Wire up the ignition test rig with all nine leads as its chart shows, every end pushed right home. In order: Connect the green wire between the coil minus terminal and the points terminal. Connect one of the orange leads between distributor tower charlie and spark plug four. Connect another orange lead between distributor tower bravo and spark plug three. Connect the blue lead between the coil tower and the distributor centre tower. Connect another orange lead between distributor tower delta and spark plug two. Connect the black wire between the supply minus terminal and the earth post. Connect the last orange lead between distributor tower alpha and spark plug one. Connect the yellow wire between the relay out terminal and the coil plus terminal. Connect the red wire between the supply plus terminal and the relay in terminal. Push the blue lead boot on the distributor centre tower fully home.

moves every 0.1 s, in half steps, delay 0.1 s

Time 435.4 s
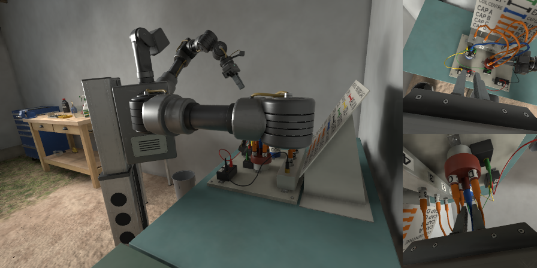C515 R558568468544553572415500552012e540525355 L550518519544587477453500412018e486458588

R506506507
R504506506
hold
hold
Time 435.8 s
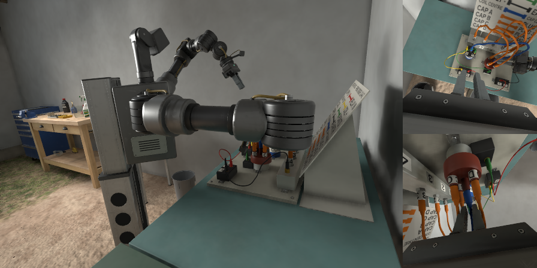C515 R558569469544553572415500552012e541526356 L550518519544587477453500412018e486458588

hold
R501502503500500500488
hold
hold
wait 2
